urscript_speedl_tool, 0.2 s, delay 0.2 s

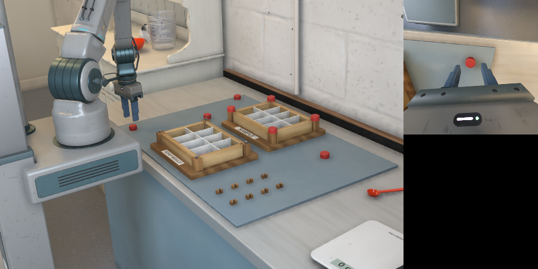R -284 681 1790, 0 100 0, -65 0 76, 46. Base. Camera 742, -2 39 92, 100 5 0

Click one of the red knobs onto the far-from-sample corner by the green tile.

speedl(in_tool([-0.010, -0.003, 0.086, 0.00, 0.00, 0.00]), a=5)
rq_move(149)
set_base([0.000, 0.000, 0.00])
